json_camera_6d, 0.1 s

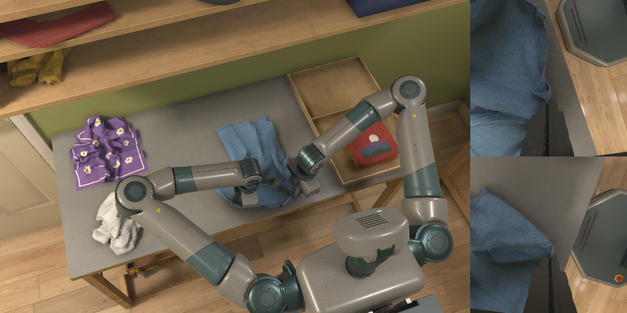R 215 135 1467, -6 50 86, 45 78 -42, 2. L 42 172 1450, 0 49 87, 11 87 -49, 2. Base. Camera 2191, -1 -49 -87
{"right": {"position": [0.215, 0.135, 1.467], "rotation": [0.890, -0.366, 0.272, 0.452, 0.784, -0.425], "gripper": 0.002}, "left": {"position": [0.042, 0.172, 1.450], "rotation": [0.993, -0.100, 0.054, 0.114, 0.867, -0.485], "gripper": 0.002}, "base": [0.000, 0.000, 0.000]}

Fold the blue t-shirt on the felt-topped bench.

{"right": {"position": [0.219, 0.151, 1.479], "rotation": [0.885, -0.374, 0.277, 0.462, 0.780, -0.422], "gripper": 0.000}, "left": {"position": [0.044, 0.187, 1.460], "rotation": [0.995, -0.092, 0.049, 0.104, 0.869, -0.484], "gripper": 0.000}, "base": [0.000, 0.000, 0.000]}
